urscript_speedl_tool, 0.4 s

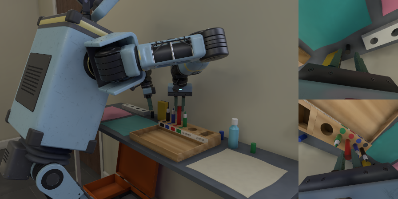R 143 322 1183, 2 98 17, -100 0 9, 19. L 7 385 1452, 18 98 1, 1 -1 100, 38. Base. Camera 452, 0 23 97, 100 0 0

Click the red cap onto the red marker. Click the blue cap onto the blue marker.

speedl(in_tool([-0.001, 0.000, -0.007, 0.00, 0.00, 0.00]), a=5) # right
rq_move(233) # right
speedl(in_tool([0.000, 0.000, 0.000, 0.00, 0.00, 0.00]), a=5) # left
rq_move(166) # left
set_base([0.000, 0.000, 0.000])
